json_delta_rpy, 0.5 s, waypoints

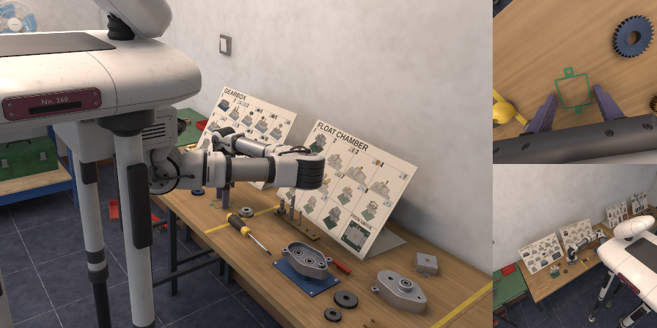R 558 191 16, 0 0 -100, 31 95 0, 60. Base. Camera -163 -848 753, 56 71 -43, 80 -60 6

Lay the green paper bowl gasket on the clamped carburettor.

{"arm": {"position": {"x": -0.2, "y": 0.1, "z": -8.8}, "rotation": {"roll": -0.4, "pitch": 0.0, "yaw": 0.0}, "grip": 0.49}, "base": {"forward": 0.0, "left": -0.1, "turn_left": 0.0}}
